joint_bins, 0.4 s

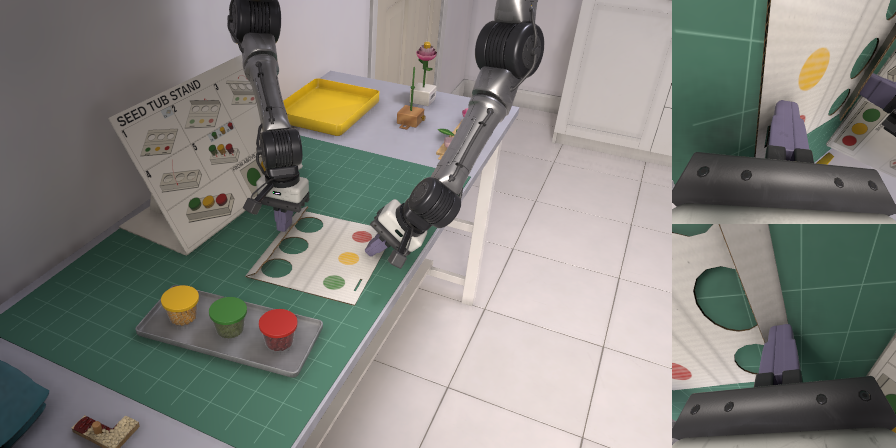R joints -4 12 -29 74 9 -65 36, 298 -175 24, 0 0 -100, -17 -98 0, 0. L joints 12 3 -36 44 64 -52 -16, 332 21 15, -12 -64 -76, -13 -75 65, 0. Torso joints 627. Base. Camera 1368 145 784, -81 -16 -57, -20 98 1

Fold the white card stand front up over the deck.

127 132 130 123 132 134 123 1 128 128 128 128 128 128 128 1 128 128 128 128
